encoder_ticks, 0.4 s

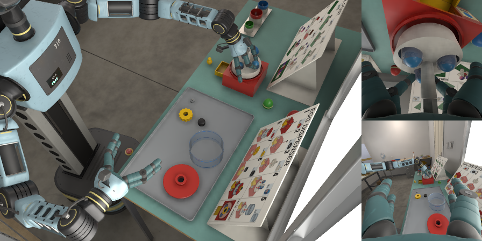R joints 39 45 -4 84 -54 83 -141, 532 -243 330, 21 98 -7, 97 -21 -13, 112, tips 19 -66 131, 19 66 131, -19 66 131, -19 -66 131. L joints 73 37 -63 53 60 -64 -74, 721 350 113, 53 3 -85, -5 100 0, 112, tips 19 92 115, 19 -93 114, -19 -19 131, -19 20 131. Torso joints 653. Base. Camera 822 -546 1061, -24 50 -83, 94 34 -7
2487,2565,2001,3000,1432,2997,445,112,19,-66,131,19,66,131,-19,66,131,-19,-66,131,2882,2467,1330,2647,2735,1325,1209,112,19,92,115,19,-93,114,-19,-19,131,-19,20,131,653,0,0,2048

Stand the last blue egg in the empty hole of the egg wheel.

2487,2565,2000,3000,1432,2997,444,112,19,-66,131,19,66,131,-19,66,131,-19,-66,131,2879,2470,1330,2655,2734,1325,1214,112,19,92,115,19,-94,114,-19,-17,129,-19,18,129,653,0,0,2048
